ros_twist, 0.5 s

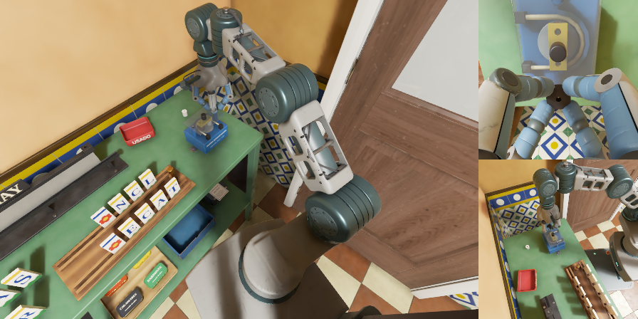R 556 -114 120, 0 0 -100, 89 -45 0, 21, tips 0 -19 157, 20 0 157, 0 20 157, -20 0 157. Base. Camera 3 125 636, 50 -31 -81, -52 -85 0

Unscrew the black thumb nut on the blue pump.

twist: {linear: {x: 0.001, y: 0.000, z: 0.000}, angular: {x: 0.00, y: 0.01, z: 2.09}}
gripper: {position: 0.006}
thumb: {thumb_x: 0.000, thumb_y: 0.000, thumb_z: 0.000}
index: {index_x: 0.000, index_y: 0.000, index_z: 0.000}
middle: {middle_x: 0.000, middle_y: 0.000, middle_z: 0.000}
ring: {ring_x: 0.000, ring_y: 0.000, ring_z: 0.000}
cmd_vel: {linear: {x: 0.000, y: 0.000}, angular: {z: 0.000}}
